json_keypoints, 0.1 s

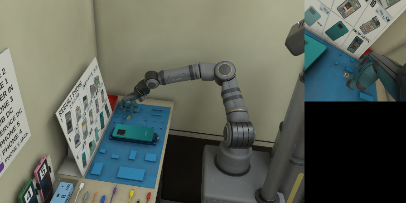R 544 -188 32, 1 13 -99, 97 -25 -3, 12, tips 15 22 91, 15 57 91, 5 36 62. Base. Camera 265 979 928, 12 -81 -57, -99 -16 3
{"arm": {"points": [543.7, -203.8, 151.2, 528.6, -184.2, 32.7, 559.9, -192.2, 31.8], "thumb": [14.6, 21.9, 90.6], "index": [14.7, 57.1, 91.4], "middle": [5.3, 36.3, 62.3]}, "base": [0.0, 0.0, 0.000]}

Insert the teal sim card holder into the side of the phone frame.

{"arm": {"points": [544.8, -220.1, 141.0, 528.5, -203.1, 22.3, 560.8, -206.8, 21.8], "thumb": [14.6, 21.6, 90.6], "index": [14.7, 56.3, 91.5], "middle": [5.4, 36.4, 63.0]}}
